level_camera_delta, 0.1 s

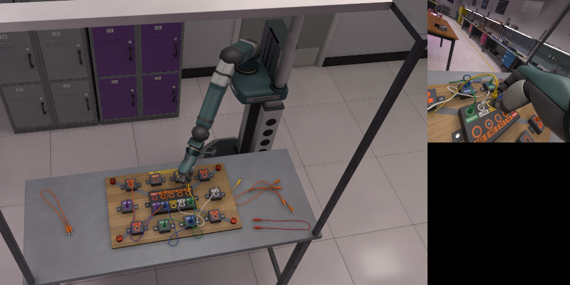R 46 1702 1151, 5 93 -36, -62 -26 -74, 2, tips 14 34 124, 16 58 125, 7 45 65. Base. Camera 1846, 8 77 63, 100 -10 0

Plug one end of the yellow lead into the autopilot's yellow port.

R484504488496513486498t502507498i500495498m500500500 B500500500
